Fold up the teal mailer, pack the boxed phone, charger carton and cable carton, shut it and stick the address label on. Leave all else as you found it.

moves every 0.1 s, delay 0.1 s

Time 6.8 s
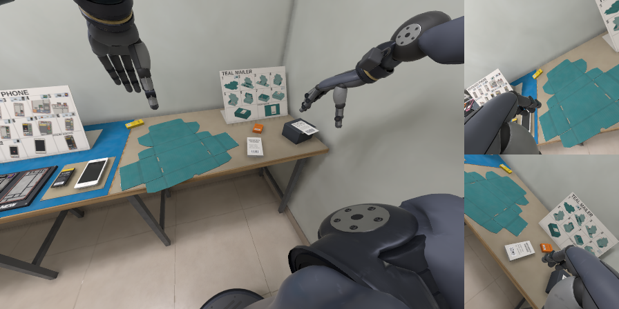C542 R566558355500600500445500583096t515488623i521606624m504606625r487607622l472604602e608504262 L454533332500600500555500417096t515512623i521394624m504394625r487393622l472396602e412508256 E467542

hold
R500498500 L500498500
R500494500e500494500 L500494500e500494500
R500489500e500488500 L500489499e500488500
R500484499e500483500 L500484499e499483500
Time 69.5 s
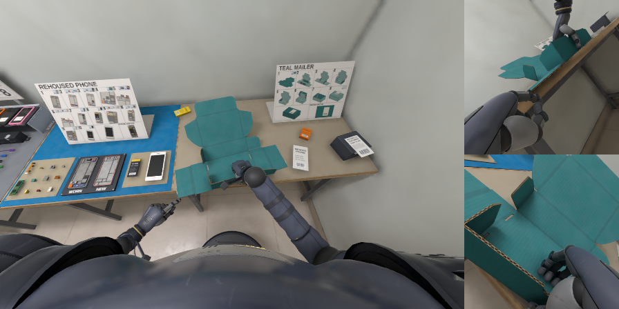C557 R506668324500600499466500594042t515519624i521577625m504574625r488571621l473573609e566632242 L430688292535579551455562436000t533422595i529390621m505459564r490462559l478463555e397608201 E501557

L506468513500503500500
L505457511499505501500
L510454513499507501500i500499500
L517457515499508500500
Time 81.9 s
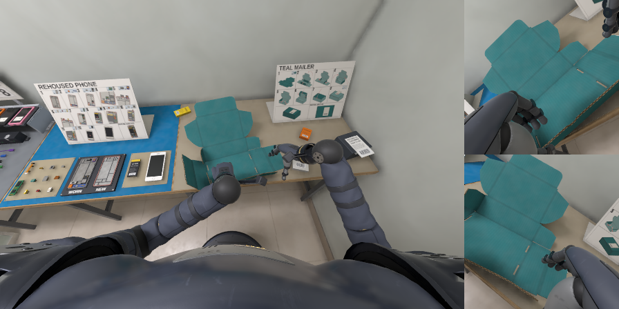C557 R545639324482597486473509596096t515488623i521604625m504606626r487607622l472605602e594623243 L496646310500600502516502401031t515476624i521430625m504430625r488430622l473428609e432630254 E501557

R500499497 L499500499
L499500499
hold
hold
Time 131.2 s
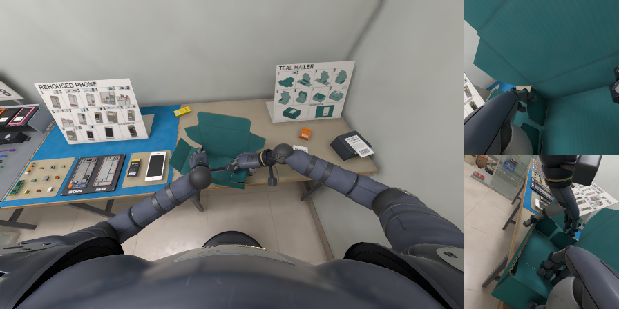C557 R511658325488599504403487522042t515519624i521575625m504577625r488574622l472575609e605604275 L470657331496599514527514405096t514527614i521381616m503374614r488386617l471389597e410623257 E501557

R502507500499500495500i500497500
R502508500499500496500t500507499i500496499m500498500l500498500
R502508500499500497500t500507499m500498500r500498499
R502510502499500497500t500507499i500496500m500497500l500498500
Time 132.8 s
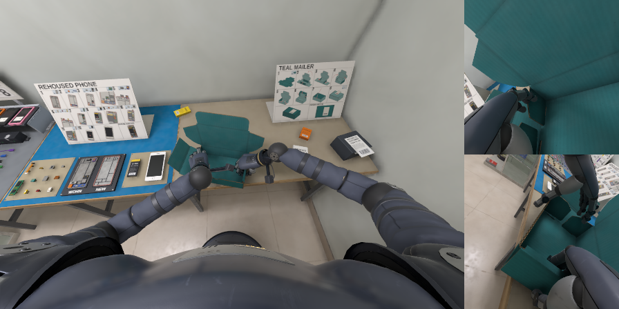C557 R514667328500600501402500520007t516538622i521559624m504562624r488568621l472564609e600604278 L470657331496599514527514405096t514527615i521381616m503374614r488386617l471389597e410623257 E501557

R499496500t501513495i499491497m500496499r500499500l500496500 Lm501507503
Rt501514494i500489496m500496499r500498500
Rt501516494i500489496m500496499
Rt501517493i500488496m500496499r500498500
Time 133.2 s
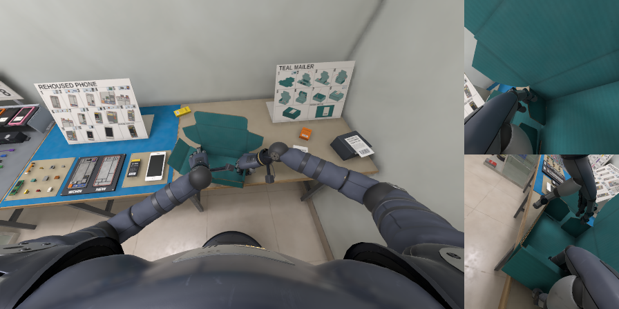C557 R514666327499600501402499520005t515539622i521558624m504560623r488566621l472560609e601604278 L470657331496599514527514405096t514526615i521381616m503374614r488386617l471389597e410623257 E501557

Rt502518493i499487496m500495499r500498500l500499500
Rt502520491i499486495r500498500l500498500
R500500501501500504500t502522491i499485494m500494498r500498500
R500501503502500511500t502523489i499484493m500493497r500498500l501498500
R500502504503500515500t502525489r500498500l501497499
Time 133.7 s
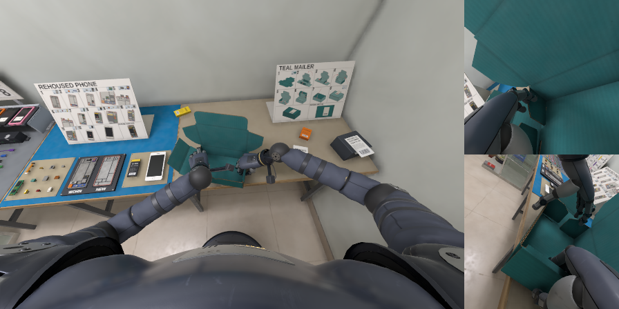C557 R514666328495600502402494520004t515539622i521558624m504559624r488564621l472560610e602604277 L470657331496599514527515405096t514526615i521381616m504374614r488386617l471389597e410623257 E501557

R500502505503501516500t503526488i500483493m501492497r500498500l501496499 Lt501503498i500497497m500503500r500490493l500491492
R500502505503501516500
R500502505504502516500t503528486r500497499 Lt500503498i500497498r500493495
R501503502503501512500t501527486i498479490m500491495e499508487 Li500498499r500498498
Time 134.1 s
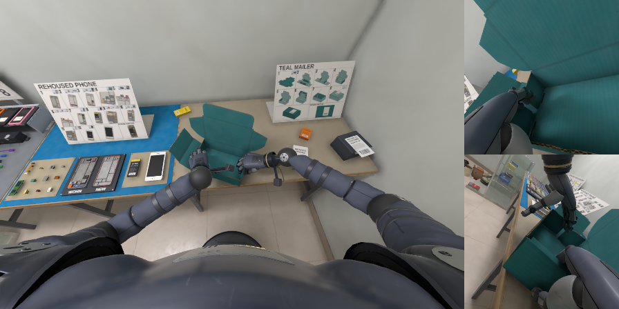C557 R513667330471596506406471519003t517540623i523559625m505558624r488561621l472558609e603607271 L470658330496599513527513405096t515529613i521378613m504377615r488377611l471381590e410623256 E501557

Rt501528485r500497499 Lm500499500l500501501
R500501500t501530484 Lr498498499l500501501
Rt503533483 Ll501501501
Rt504534482i489480490r500499500l501497499 Ll501501501
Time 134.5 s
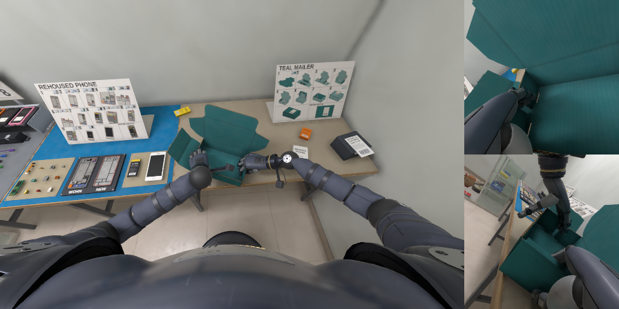C557 R513667330465593508409464520004t515538623i531557625m504557623r488558620l472558609e603609268 L470658331496599512527513404096t515530612i521377613m504376614r488377611l470380589e410623256 E501557

Rt505535481i489479489l502497499
Lr498498499
R500502500500501501500 Lr498498499
R500505500
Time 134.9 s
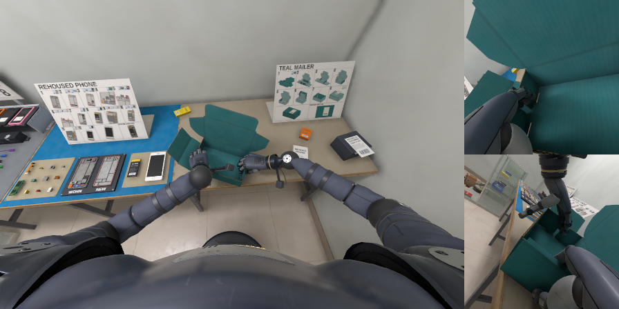C557 R513667330465593508409464519003t515539623i523558625m504557623r488558620l472558609e603609268 L470658331496599512527513404096t515530612i521377613m504376614r488377611l470380589e410623257 E501557

R500508500r500498500l503498499 Lr498497498l502502502
R500510500 Lr497497498
R500513500
R500516500t506535480i497481491m500492497r500497499l500499500
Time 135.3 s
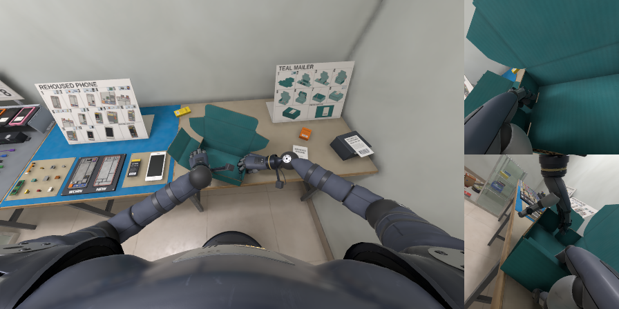C557 R513668331464593509409463519003t515539623i523558625m504557623r488558620l473559609e603610269 L470658331496599512527513404096t515530612i521377613m504376614r488376610l470379589e410623257 E501557

R500518500
R500520499
R500521498 Ll503503503
R500522498
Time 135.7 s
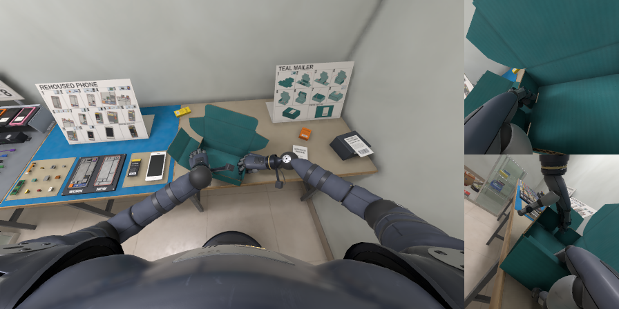C557 R513668332464593510409463519003t516540622i529558625m504558624r488558620l473560609e602610269 L470658331496599512527513404096t515530612i521377613m504376614r488376610l470379588e410623258 E501557

hold
hold
R500522498t503531484i491483493m501492497 Ll503504504
R500523498t502524489i491487495m501495498r500499500
Rt501516494i493490497m500497499 Ll503505504
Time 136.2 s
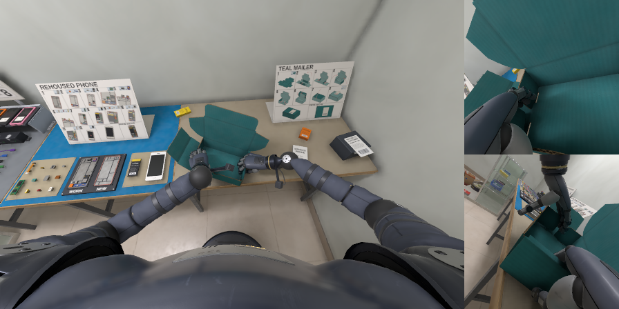C557 R513669332465593510409463519003t517540622i527558625m504558624r488558620l473561609e602610269 L470658331496599513527513404096t515530612i521377613m504376614r488376610l470379588e410623258 E501557

Rt501511496i497492497m500497499r500499500l501498499 Ll503505505
R499522499t500507498i499493498m500498499r500499500
R500522499497501500500t500505499i499494498m500498500l501499500 Ll503505505
R501523498496501499500t500503500i500495499m500498500l501500500
